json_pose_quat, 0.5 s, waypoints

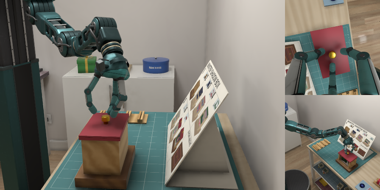R 632 -394 194, -5 -30 -95, -93 36 -6, 49, tips 0 -32 152, 29 17 152, -28 16 152. Camera 1097 -1142 503, -41 87 -29, 91 42 -1
{"arm": {"position": [0.632, -0.394, 0.194], "rotation": [0.106, 0.553, -0.819, 0.109], "gripper": 0.049, "thumb": [0.000, -0.032, 0.152], "index": [0.029, 0.017, 0.152], "middle": [-0.028, 0.016, 0.152]}}

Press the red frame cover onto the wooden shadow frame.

{"arm": {"position": [0.616, -0.385, 0.244], "rotation": [0.106, 0.553, -0.819, 0.108], "gripper": 0.080, "thumb": [0.000, -0.048, 0.152], "index": [0.042, 0.025, 0.152], "middle": [-0.042, 0.024, 0.152]}}
